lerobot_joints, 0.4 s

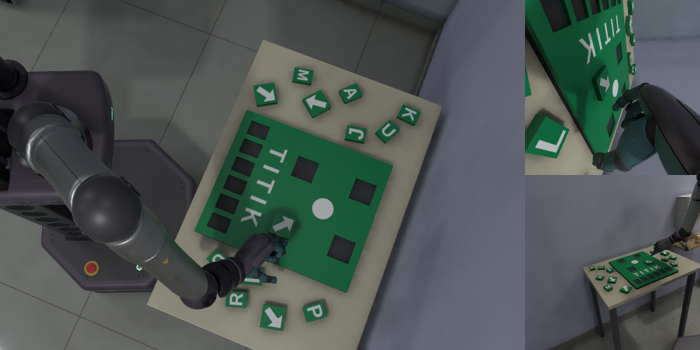R joints 45 51 -1 105 -93 -53 -28, 512 -229 63, 66 -21 -72, 31 95 0, 47, tips 15 4 124, 15 89 125, 6 44 74, -10 40 64, -21 39 59. Torso joints 706. Base. Camera 479 -350 1395, 0 23 -97, 100 -2 0
{"j1.pos": 45.0, "j2.pos": 50.7, "j3.pos": -0.6, "j4.pos": 105.0, "j5.pos": -92.8, "j6.pos": -52.6, "j7.pos": -27.8, "grip.pos": 49, "thumb_x.pos": 14.9, "thumb_y.pos": 4.0, "thumb_z.pos": 124.4, "index_x.pos": 15.1, "index_y.pos": 89.0, "index_z.pos": 125.4, "middle_x.pos": 6.2, "middle_y.pos": 43.5, "middle_z.pos": 73.9, "ring_x.pos": -9.9, "ring_y.pos": 40.1, "ring_z.pos": 64.3, "little_x.pos": -21.2, "little_y.pos": 39.4, "little_z.pos": 59.4, "t1.pos": 706.5, "forward.pos": 0.0, "left.pos": 0.0, "turn_left.pos": 0.0}

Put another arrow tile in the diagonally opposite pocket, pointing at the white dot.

{"j1.pos": 51.3, "j2.pos": 59.0, "j3.pos": -5.9, "j4.pos": 88.4, "j5.pos": -104.6, "j6.pos": -65.2, "j7.pos": -23.5, "grip.pos": 50, "thumb_x.pos": 14.9, "thumb_y.pos": 4.2, "thumb_z.pos": 124.4, "index_x.pos": 15.2, "index_y.pos": 88.9, "index_z.pos": 125.4, "middle_x.pos": 6.2, "middle_y.pos": 43.4, "middle_z.pos": 73.4, "ring_x.pos": -9.9, "ring_y.pos": 40.1, "ring_z.pos": 65.2, "little_x.pos": -20.7, "little_y.pos": 39.6, "little_z.pos": 59.3, "t1.pos": 706.4, "forward.pos": -0.2, "left.pos": -0.1, "turn_left.pos": 0.0}
